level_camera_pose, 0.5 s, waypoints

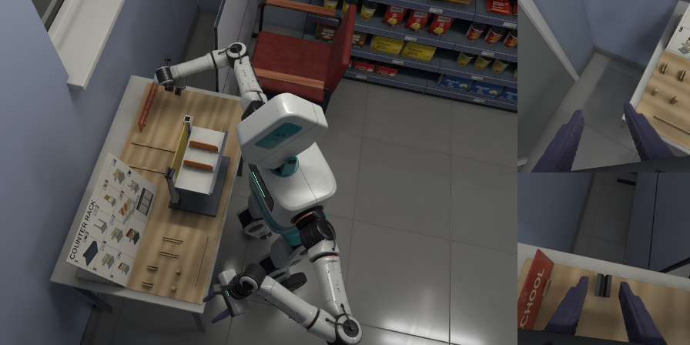R -256 1707 1240, 6 88 47, 99 0 -13, 46. L -47 1502 231, -46 86 -21, -42 0 91, 60. Base. Camera 1792, 6 90 43, 100 -7 0
R436927560506588547599500487046 L488876308454586479458500591060 B500500500

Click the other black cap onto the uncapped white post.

R437937562507588547599499488046
